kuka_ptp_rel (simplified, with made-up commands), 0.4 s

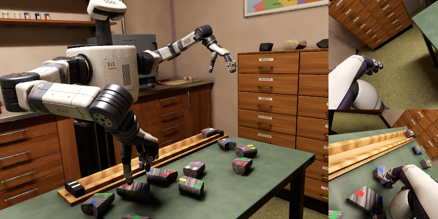R joints 81 53 -84 63 122 -90 -97, 564 -351 74, 0 0 -100, -27 96 0, 62, tips 15 8 124, 24 85 126, 6 85 125, -10 41 66, -22 39 59. L joints 62 107 -41 123 95 -69 23, 400 440 266, 0 0 -100, -100 0 0, 96, tips 15 12 123, 21 -106 124, 4 -106 125, -13 -107 122, -28 -104 102. Torso joints 685. Base. Camera 1024 -783 366, -62 75 -21, 78 63 -6

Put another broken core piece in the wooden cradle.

R: PTP_REL {A1 -4.08, A2 1.03, A3 0.56, A4 1.18, A5 -0.42, A6 3.54, A7 -1.83}
R: GRIP(62.2)
L: PTP_REL {A1 0.00, A2 0.04, A3 -0.13, A4 -0.09, A5 0.03, A6 0.12, A7 -0.12}
